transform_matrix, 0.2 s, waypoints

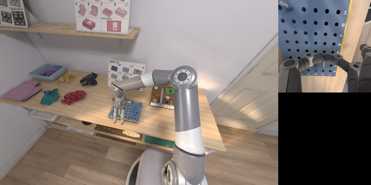R 419 406 60, -1 0 -100, -100 -1 1, 2, tips 0 -16 158, 30 105 171, 0 10 160, -30 106 171. Base. Camera 18 174 758, 67 15 -72, 21 -98 0
matrix: 0.009 -1.000 -0.013 0.419 -1.000 -0.009 0.003 0.406 -0.004 0.013 -1.000 0.060; gripper: 0.002; thumb: 0.000 -0.016 0.158; index: 0.030 0.105 0.171; middle: 0.000 0.010 0.160; ring: -0.030 0.106 0.171
base: 0.000 0.000 0.000

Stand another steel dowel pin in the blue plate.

matrix: 0.009 -1.000 -0.015 0.419 -1.000 -0.009 0.001 0.406 -0.002 0.015 -1.000 0.087; gripper: 0.000; thumb: 0.000 -0.014 0.157; index: 0.030 0.106 0.171; middle: 0.000 0.005 0.158
